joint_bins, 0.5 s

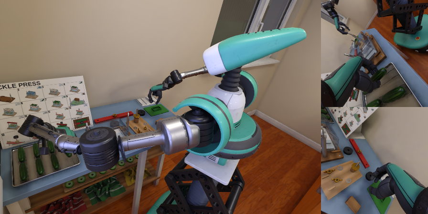R joints 98 61 -101 129 -128 65 -113, 448 -138 153, 0 0 -100, 98 18 0, 18, tips 15 30 125, 24 63 125, 6 63 126, -10 40 66, -21 39 60. L joints 80 59 -90 55 131 -81 -124, 522 397 72, 24 -7 -97, 30 95 0, 22, tips 15 -28 125, 24 -65 126, 6 -65 126, -10 -41 57, -21 -40 52. Torso joints 287. Base. Camera -96 680 718, 44 -73 -52, -80 -59 15

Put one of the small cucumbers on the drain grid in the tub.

128 128 128 128 128 128 128 47 128 128 128 128 128 128 128 128 128 128 128 128 128 128 128 169 145 127 162 120 110 166 19 127 128 127 128 128 128 128 128 128 128 127 127 127 127 127 128 128 128 128
